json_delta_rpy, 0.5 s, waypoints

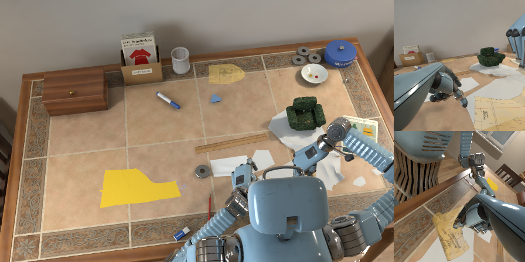R 405 -199 108, -3 -32 -95, -18 93 -31, 0, tips 18 80 126, 18 95 128, 7 69 81, -10 64 58, -22 62 51. L 467 -30 53, 10 -54 -84, -99 0 -11, 21, tips 17 -57 128, 16 -121 127, 7 -69 82, -9 -63 72, -20 -61 63. Camera -344 242 1575, 57 -4 -82, -12 -99 -4

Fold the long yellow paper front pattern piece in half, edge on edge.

{"right": {"position": {"x": 0.0, "y": 0.0, "z": -0.1}, "rotation": {"roll": -0.2, "pitch": -0.1, "yaw": 0.0}, "thumb": {"thumb_x": -1.3, "thumb_y": 7.3, "thumb_z": -2.9}, "index": {"index_x": 1.7, "index_y": -9.3, "index_z": -3.3}, "middle": {"middle_x": 0.7, "middle_y": -0.9, "middle_z": -3.6}, "ring": {"ring_x": 0.1, "ring_y": -0.4, "ring_z": 0.6}, "little": {"little_x": 0.7, "little_y": -0.1, "little_z": 0.2}}, "left": {"position": {"x": -6.0, "y": -11.9, "z": -10.7}, "rotation": {"roll": -3.2, "pitch": 0.4, "yaw": -0.6}, "thumb": {"thumb_x": -1.5, "thumb_y": 0.5, "thumb_z": -0.1}, "index": {"index_x": 0.0, "index_y": -0.2, "index_z": 0.0}, "middle": {"middle_x": 0.0, "middle_y": -0.6, "middle_z": -0.3}, "ring": {"ring_x": -0.5, "ring_y": -0.2, "ring_z": -0.1}, "little": {"little_x": 0.8, "little_y": 0.1, "little_z": 0.1}}}
